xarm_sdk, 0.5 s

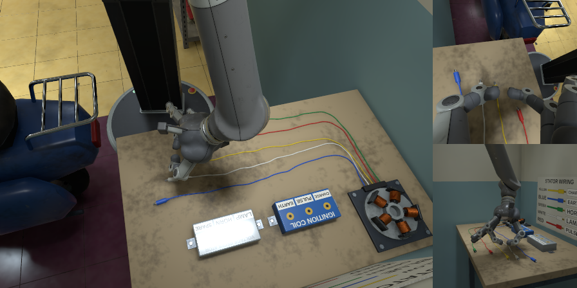R 515 140 63, -17 -52 -84, -99 8 14, 13, tips 0 -22 157, 30 121 160, 0 15 159, -30 122 159. Camera 824 208 674, -47 6 -88, 5 100 4
arm.set_servo_cartesian([514.8, 140.0, 62.8, 170.2, -31.6, -89.7])
arm.set_gripper_position(72)
arm.move_thumb(0.0, -21.6, 157.2)
arm.move_index(30.3, 121.0, 160.3)
arm.move_middle(0.0, 14.6, 159.0)
arm.move_ring(-30.3, 122.2, 159.3)

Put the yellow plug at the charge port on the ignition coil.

arm.set_servo_cartesian([525.1, 182.4, 50.3, 169.1, -34.5, -71.1])
arm.move_thumb(0.0, -18.9, 158.2)
arm.move_index(30.3, 125.3, 156.9)
arm.move_middle(0.0, 17.2, 160.4)
arm.move_ring(-30.3, 125.3, 156.1)
